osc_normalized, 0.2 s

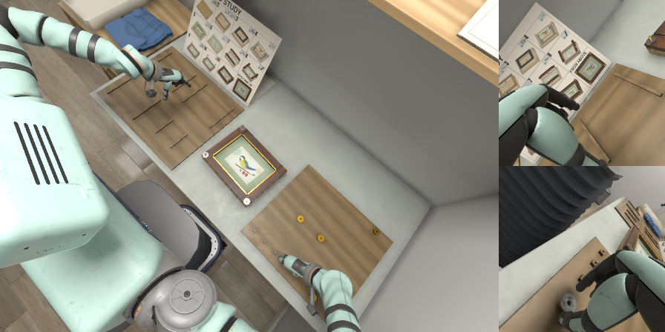R 293 -394 33, 0 0 -100, -6 100 0, 19, tips 12 17 105, 13 61 106, 6 36 62. L 449 287 160, 0 0 -100, -98 18 0, 60, tips 13 10 103, 13 -89 104, 5 -36 62. Base. Camera 183 -228 871, 31 18 -93, 68 -73 8

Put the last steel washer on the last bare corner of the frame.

[0.000, 0.005, -0.047, 0.002, 0.002, -0.011, 0.62, 0.001, 0.018, 0.000, 0.001, -0.029, 0.000, 0.000, 0.000, 0.000, 0.000, 0.000, 0.000, 0.000, 0.000, 0.000, -0.50, 0.000, 0.000, 0.000, 0.000, 0.000, 0.000, 0.000, 0.000, 0.000, 0.000, 0.000, 0.000]
